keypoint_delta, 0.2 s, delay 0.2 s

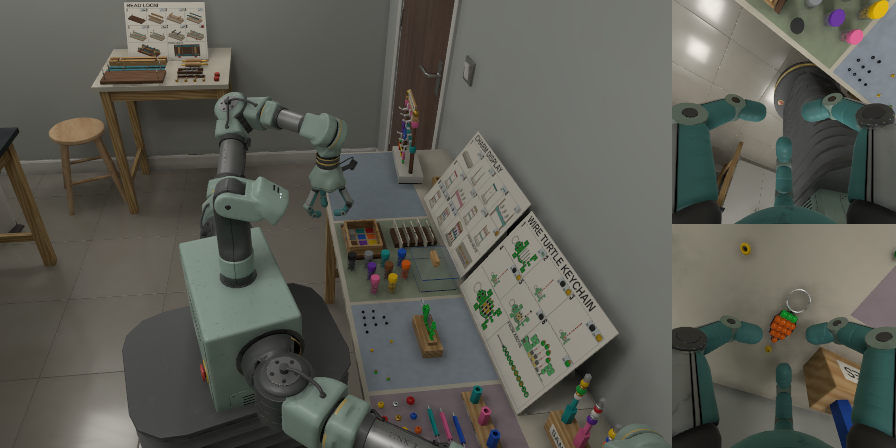R 523 1037 454, 0 100 0, -10 0 99, 47, tips 0 -32 133, 27 16 132, -28 16 132. L -1 831 1140, 0 100 0, 95 0 -31, 40, tips 0 28 133, 24 -14 132, -24 -14 132. Base. Camera 1867, 2 61 80, 100 -3 0

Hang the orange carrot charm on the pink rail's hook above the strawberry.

R499528500501500499501500499t500500500i500500500m500500500 L500500500505500498496500501t500500500i500500500m500499500
